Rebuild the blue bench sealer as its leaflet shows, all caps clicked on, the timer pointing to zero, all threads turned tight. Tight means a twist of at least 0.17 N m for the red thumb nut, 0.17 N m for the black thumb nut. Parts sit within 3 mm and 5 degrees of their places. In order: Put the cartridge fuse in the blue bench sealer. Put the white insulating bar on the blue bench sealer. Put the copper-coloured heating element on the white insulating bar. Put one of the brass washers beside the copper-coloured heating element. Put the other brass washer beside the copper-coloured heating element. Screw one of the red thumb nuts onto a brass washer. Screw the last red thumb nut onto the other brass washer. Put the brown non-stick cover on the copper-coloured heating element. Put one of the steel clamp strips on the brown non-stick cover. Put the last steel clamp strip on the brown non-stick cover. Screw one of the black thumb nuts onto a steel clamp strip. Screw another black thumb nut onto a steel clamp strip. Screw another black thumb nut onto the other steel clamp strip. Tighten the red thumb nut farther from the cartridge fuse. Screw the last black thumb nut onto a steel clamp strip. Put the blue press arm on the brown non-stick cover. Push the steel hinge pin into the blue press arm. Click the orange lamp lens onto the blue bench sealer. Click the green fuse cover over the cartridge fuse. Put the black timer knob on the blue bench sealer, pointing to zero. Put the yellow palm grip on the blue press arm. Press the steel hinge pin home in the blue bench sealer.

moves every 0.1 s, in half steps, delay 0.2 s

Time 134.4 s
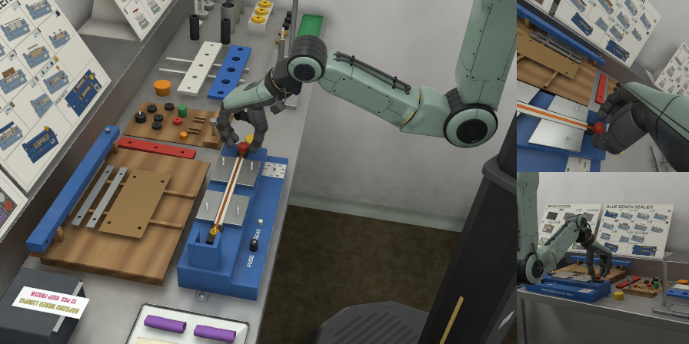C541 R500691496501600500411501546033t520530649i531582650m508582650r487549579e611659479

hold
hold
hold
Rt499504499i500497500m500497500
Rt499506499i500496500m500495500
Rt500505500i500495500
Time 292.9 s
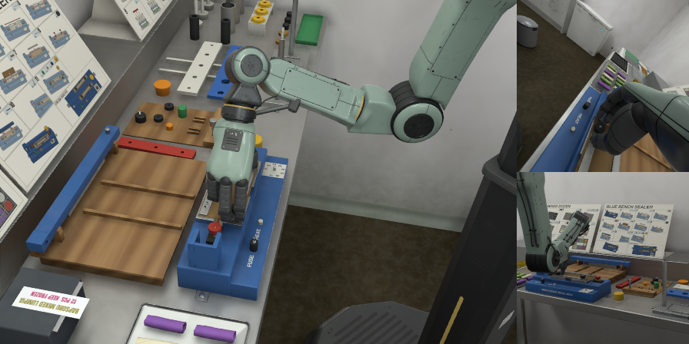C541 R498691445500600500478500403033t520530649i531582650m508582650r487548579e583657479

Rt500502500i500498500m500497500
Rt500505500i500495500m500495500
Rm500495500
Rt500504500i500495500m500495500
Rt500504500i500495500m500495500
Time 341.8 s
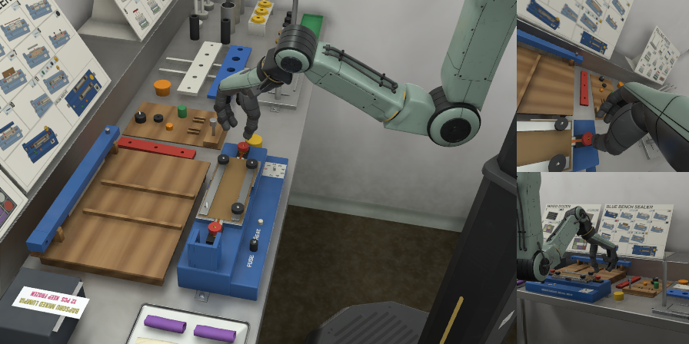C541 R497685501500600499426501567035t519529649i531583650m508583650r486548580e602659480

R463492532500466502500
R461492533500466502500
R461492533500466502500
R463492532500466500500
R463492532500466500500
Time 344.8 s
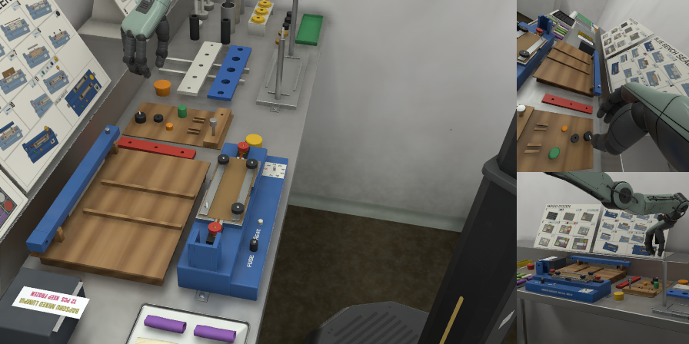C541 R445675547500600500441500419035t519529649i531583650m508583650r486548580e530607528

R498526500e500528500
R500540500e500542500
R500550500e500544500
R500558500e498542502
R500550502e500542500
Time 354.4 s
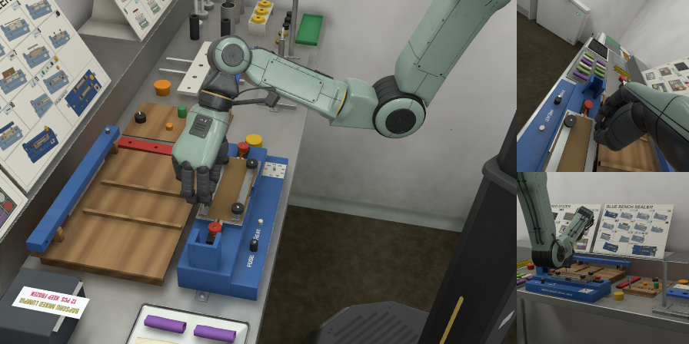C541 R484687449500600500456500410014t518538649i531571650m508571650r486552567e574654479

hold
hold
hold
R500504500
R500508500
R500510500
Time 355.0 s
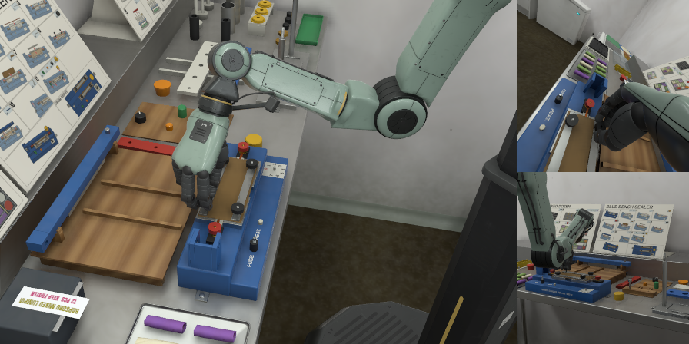C541 R483689448500600500456500410014t518538649i531571650m508571650r486552567e575655479

R500508500500506500500
R500506500500534500500
R500504500500560500500
R500504498500570500500t503517496i498492497
R498504498500570500500
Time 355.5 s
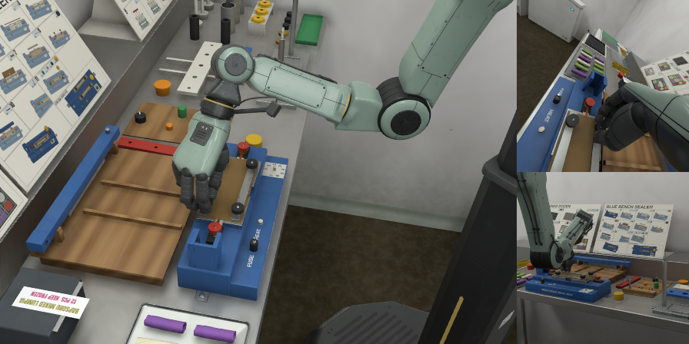C541 R483691448500600500447500415014t518537649i531570650m508571650r486552567e578655479

R498504500500568500500
R500504500502566502500
R500504498502552502500
R498504498500526502500
R500504500500508500500
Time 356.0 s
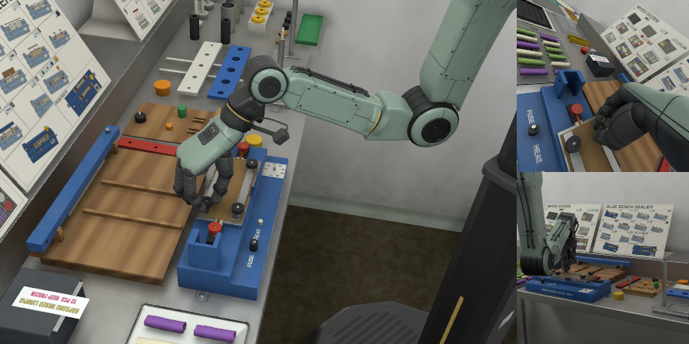C541 R483691448500600500406500465014t519537649i530570650m508570650r486552567e591658477

hold
hold
R484502482t501510498i499496499m500496499
R466502466t500501500i500499500m500499500
R454502463t501503500i501503501m500502501
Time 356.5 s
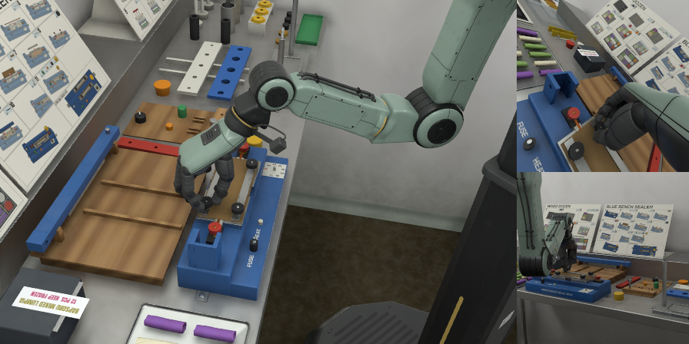C541 R483691448500600500403500476014t519537649i530570649m508570650r486552567e592658477

R445504476t502508499i501505501m500504501
R448502502t498510498
R463500526t497504499i500503500m500503500
R488498540t500498499i500505500m500506500r500498503
R511496541t500495499i500509500m500509500r500497507
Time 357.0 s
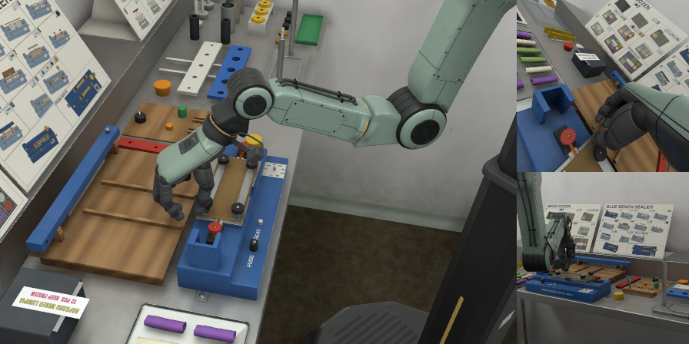C541 R474691442501600501403501476018t520533650i530571650m508571650r486552567e582656474

R529498527t501494499i500510500m500510500r500497508
R537500510r500498507
R538502494r500500505
R534502478t502494501r500500504
R518500462t505494502
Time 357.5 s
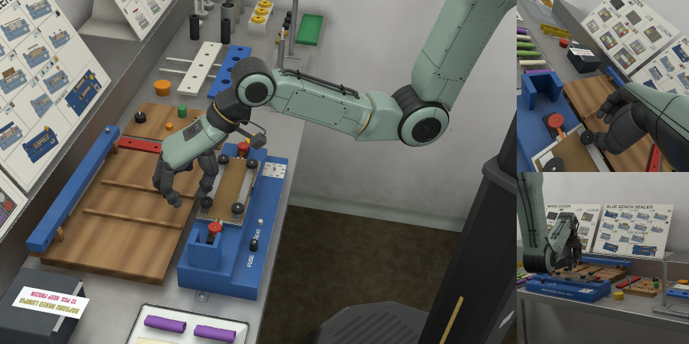C541 R476690451500600500403500476030t518533648i530582649m508583650r486548576e586657477

R499502454t508497501
R474502463t509502500
R455500479t507507499
R454498503t503510499
R465498524t500510499
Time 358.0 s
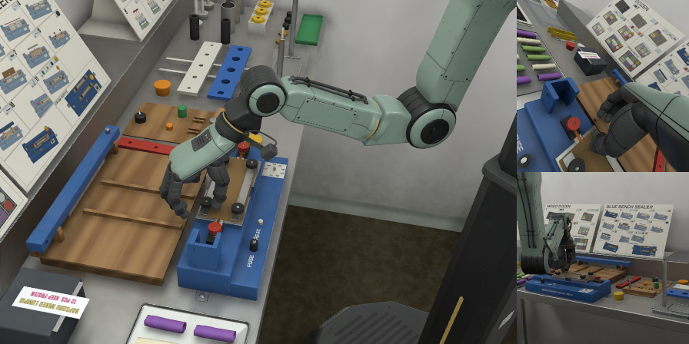C541 R478691444500600500403500476044t520520650i530583650m508583650r486548580e586657475

R486500536t497506499
R507498540t496502500
R527498527t496499500
R540500512t497496501
R542504493t499494501
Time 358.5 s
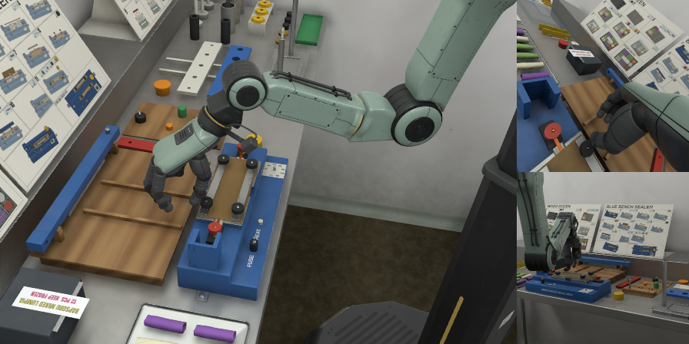C541 R471691448500600500403500476032t523533648i530583650m508584650r486548580e582656476

R535502476t501492502
R518502462t505491502
R497502454t508496501
R472500463t509501500
R455500479t507506499
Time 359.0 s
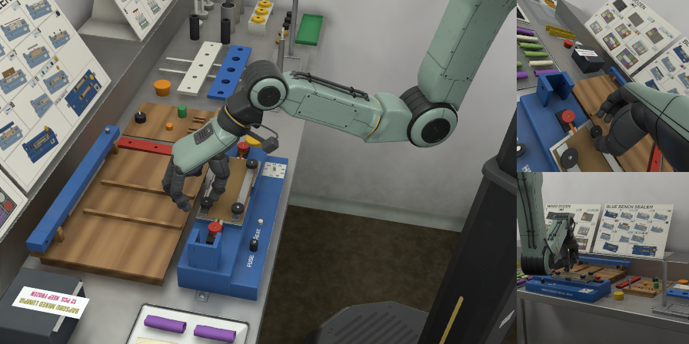C541 R480691448500600500403500476040t513525649i530583650m508584650r486548580e589658476

R454500503t503509499
R465498524t499510499
R486498536t496508499
R507500540t495504499
R527500529t496499500
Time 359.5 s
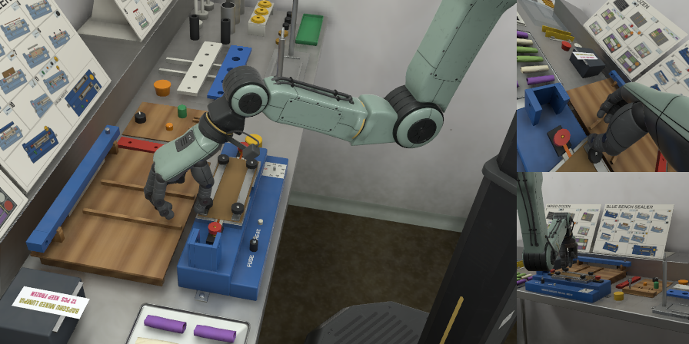C541 R472691444501600500403501476038t526526649i530583650m508584650r486548580e581656474

R540500514t497497501
R540502493t498494501
R533502476t500492502
R518500460t505491502
R497500454t508495501
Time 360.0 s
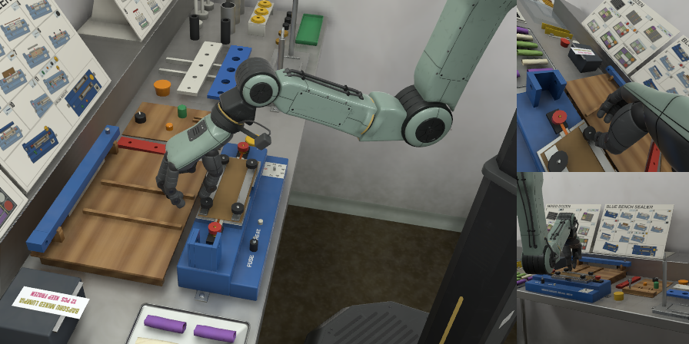C541 R478691451500600500403500476030t515535647i530583650m508584650r486548580e587657477

R472500463t510501500
R455500479t507506500
R454500501t504510499
R463498524t499511499
R484498538t496508499
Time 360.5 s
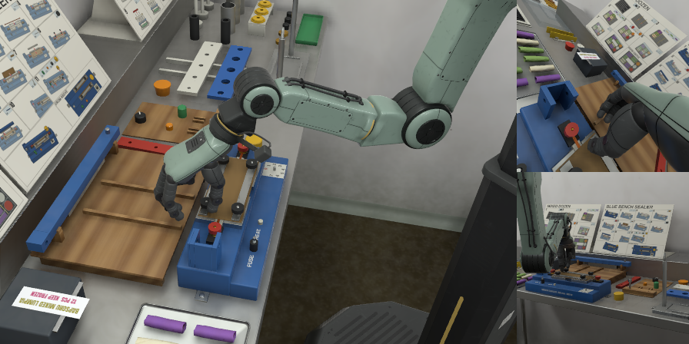C541 R476691443501600500403501476044t523520650i530583650m508584650r486548580e584657474

R507498540t495503499
R527500527t496499500
R540500512
R542502493t499494501
R534500478t501493501
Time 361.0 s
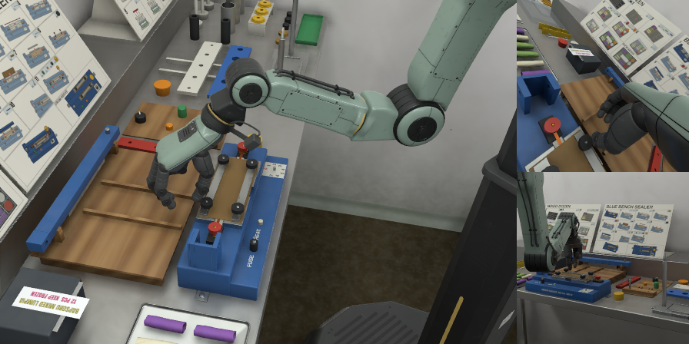C541 R473691450500600500403500476031t521533648i530583650m508584650r486548580e583657476

R522500479t505493502
Rt507497501
R499500494t506500501
Rt504501500
Rt503502500
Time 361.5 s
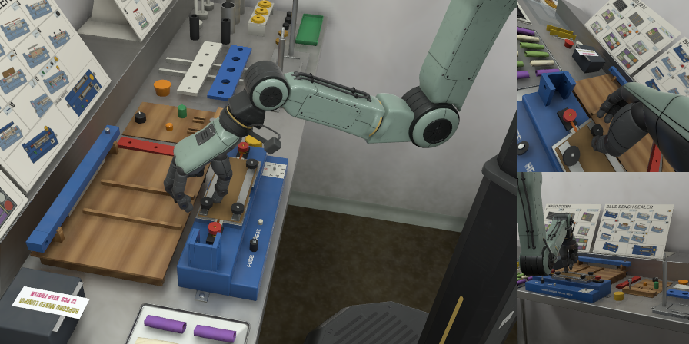C541 R481691449500600500403500476039t518526649i530583650m508584650r486548580e590658477

Rt502503499
R497500488t501504499
R491500471t500505499
R478500466t500506499
R463500476t500508499
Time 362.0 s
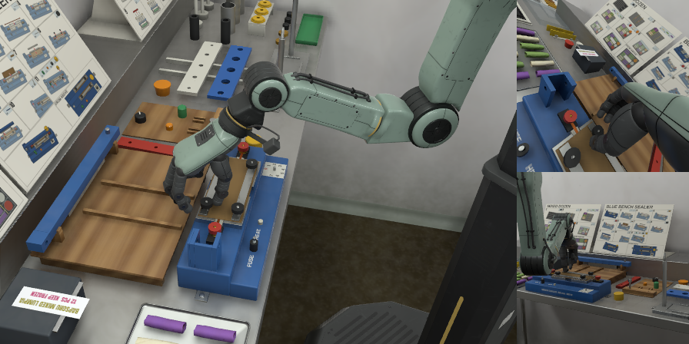C541 R481691448500600500403500476039t521525649i530583650m508584650r486548580e589658476

R457498495t499509499
R460500517t497508499
R476500533
R498498538t499498500
R520498534
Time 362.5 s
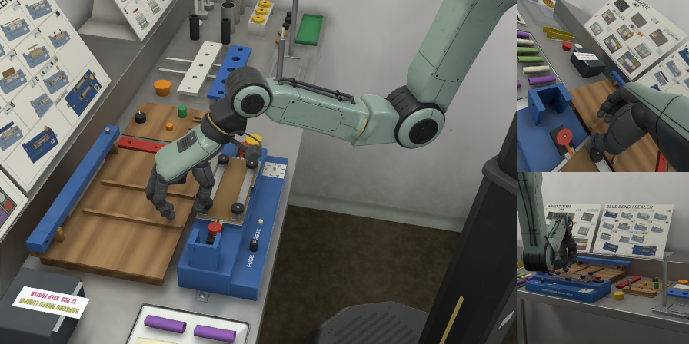C541 R472691444500600500403500476033t521532648i530583650m508584650r486548580e581656474

R535500522t500497501
R541502503t500497501
R538502484t501494501
R527502469t503494501
R507502457t507495501
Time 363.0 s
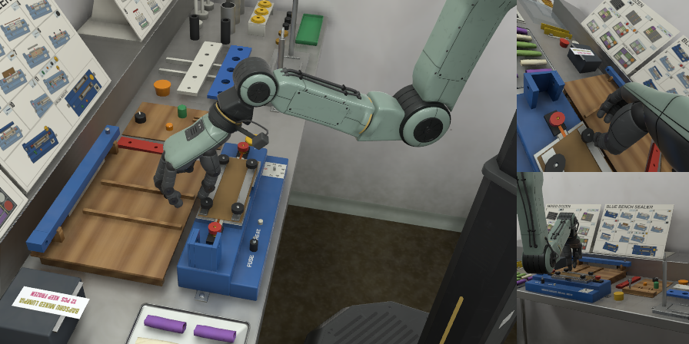C541 R477691451500600500403500476031t517533648i530583650m508584650r486548580e587657477

R483502458t509500501
R462502470t507505500
R455500491t504508499
R457500515t500510499
R475498531t498508499
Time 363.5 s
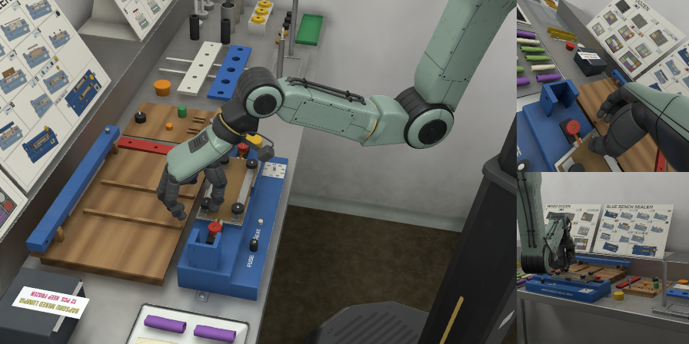C541 R477691443500600500403500476043t523521650i530583650m508584650r486548580e585657475

R499498540t496504500
R518500534t497500500
R535500520t497498500
R541500503t498495500
R539502486t500493501
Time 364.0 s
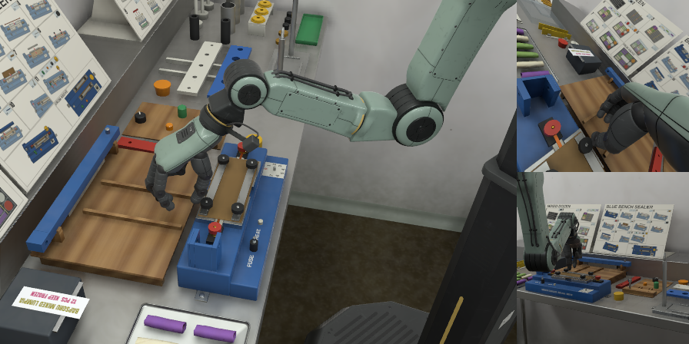C541 R473691450500600500403500476031t521533648i530583650m508584650r486548580e583656476

R529502469t503492501
R511502458t507494501
R489500461t508499501
R471500471t507502500
R462500486t505505500
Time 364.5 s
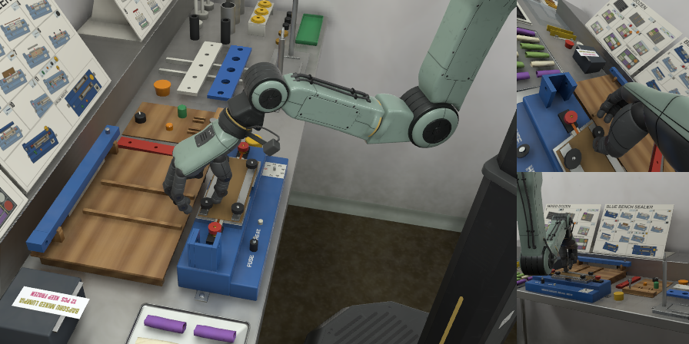C541 R481691447500600500403500476040t516524649i530583650m508584650r486548580e589658476

R460498503t502508499
R468498516t499509499
R475498529t495513499
R486498536t494517498
R499498540t487520498
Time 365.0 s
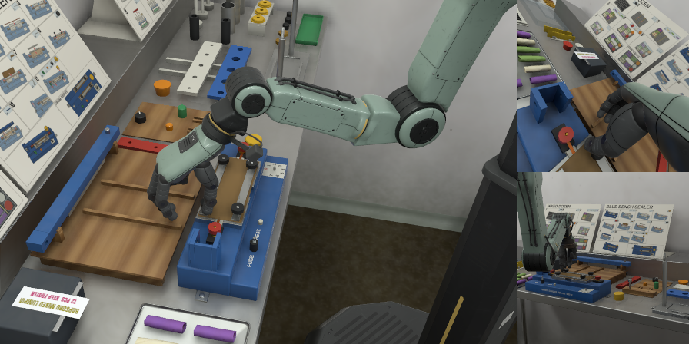C541 R474691444501600500403501476047t530517650i530583650m508584650r486548580e582656474

R514500539t482516498
R528500531t478507499
R534498516t472499500
R532498502t469491502
R521496494t468482503
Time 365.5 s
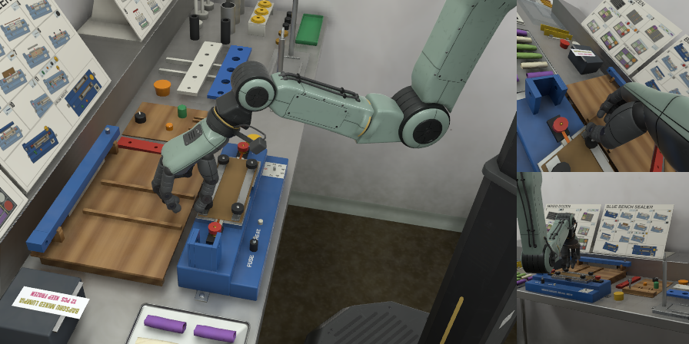C541 R476691449500600499403500477020t540544645i530583650m508584650r486548580e586657476

R511496487t471474504
R496496484t471469503
R483494488t475467503
R474496499t478467502
R469496514t482470500
